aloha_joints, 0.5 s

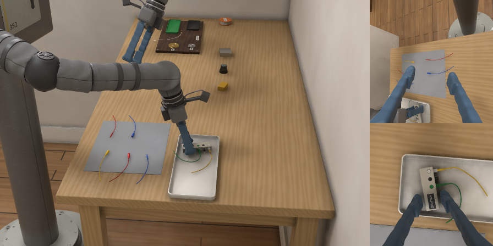R joints 77 14 -94 61 -125 76 -1, 691 -45 823, 23 12 -96, 51 -86 1, 40. L joints 82 44 -77 106 -95 94 -146, 451 77 1021, -23 -50 -83, -9 86 -50, 71. Camera 1165 -1257 1722, -31 79 -53, 93 37 0
[1.428, 0.774, -1.347, 1.856, -1.654, 1.634, -2.553, 0.57, 1.350, 0.239, -1.632, 1.063, -2.181, 1.322, -0.026, 0.32]

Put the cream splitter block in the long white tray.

[1.428, 0.774, -1.347, 1.856, -1.654, 1.634, -2.553, 0.57, 1.394, 0.277, -1.634, 1.147, -2.182, 1.365, -0.001, 0.46]
